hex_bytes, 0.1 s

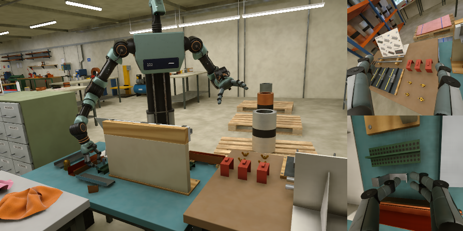R -497 568 1284, 28 96 8, -48 21 -85, 19, tips 0 -18 145, 12 18 146, -12 18 146. L 286 187 1180, 5 39 -92, -84 52 17, 126, tips 0 75 145, 12 -74 147, -12 -74 147. Base. Camera 614, -1 23 97, 100 6 0

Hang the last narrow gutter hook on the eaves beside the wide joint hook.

7F180D847800800800DE580082A7E68007E57E58007D87F2800800800800800800000800800800800800800800800800800800800
